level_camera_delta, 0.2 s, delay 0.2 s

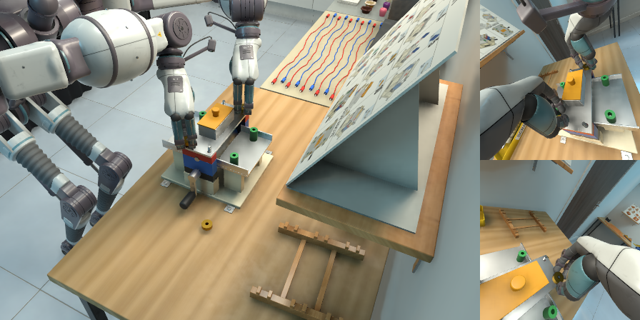R -127 633 757, 1 100 -1, 9 -1 -100, 15, tips 13 41 152, 36 78 155, 8 74 153. L 10 626 895, -1 100 1, -11 -1 99, 10, tips 32 -50 149, 33 -79 154, 9 -82 154. Base. Camera 1607, 1 68 73, 100 -1 0

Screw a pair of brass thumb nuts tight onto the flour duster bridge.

R502500500500438500509t503494500i499506499m500507500 L500470534500490500535t489525504i501489501m501493501 B500500500
